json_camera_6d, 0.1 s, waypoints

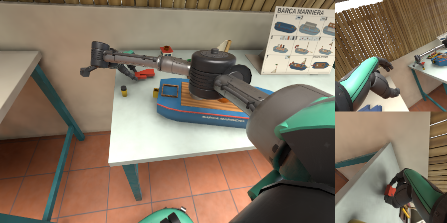R -143 -165 678, 46 42 78, -18 -82 55, 19, tips 15 22 124, 15 69 125, 6 44 69, -10 40 61, -21 40 55. L -515 78 34, 28 4 96, -8 100 -2, 61, tips 15 -9 124, 23 -84 125, 7 -84 125, -10 -40 66, -21 -39 59. Base. Head -32 43. Camera 461, 8 -63 -77
{"right": {"position": [-0.143, -0.165, 0.678], "rotation": [-0.868, 0.394, 0.303, -0.179, -0.816, 0.550], "gripper": 0.019, "thumb": [0.015, 0.022, 0.124], "index": [0.015, 0.069, 0.125], "middle": [0.006, 0.044, 0.069], "ring": [-0.010, 0.040, 0.061], "little": [-0.021, 0.040, 0.055]}, "left": {"position": [-0.515, 0.078, 0.034], "rotation": [0.956, 0.075, -0.284, -0.084, 0.996, -0.018], "gripper": 0.061, "thumb": [0.015, -0.009, 0.124], "index": [0.023, -0.084, 0.125], "middle": [0.007, -0.084, 0.125], "ring": [-0.010, -0.040, 0.066], "little": [-0.021, -0.039, 0.059]}, "base": [0.000, 0.000, 0.000], "head": [-0.551, 0.749]}

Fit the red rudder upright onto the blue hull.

{"right": {"position": [-0.142, -0.173, 0.667], "rotation": [-0.863, 0.399, 0.309, -0.179, -0.815, 0.552], "gripper": 0.005, "thumb": [0.018, 0.049, 0.116], "index": [0.019, 0.042, 0.116], "middle": [0.006, 0.044, 0.067], "ring": [-0.010, 0.040, 0.059], "little": [-0.020, 0.040, 0.054]}, "left": {"position": [-0.515, 0.077, 0.034], "rotation": [0.956, 0.075, -0.284, -0.084, 0.996, -0.018], "gripper": 0.062, "thumb": [0.015, -0.008, 0.124], "index": [0.023, -0.084, 0.125], "middle": [0.007, -0.084, 0.125], "ring": [-0.010, -0.040, 0.065], "little": [-0.021, -0.039, 0.058]}, "base": [0.000, 0.000, 0.000], "head": [-0.549, 0.749]}
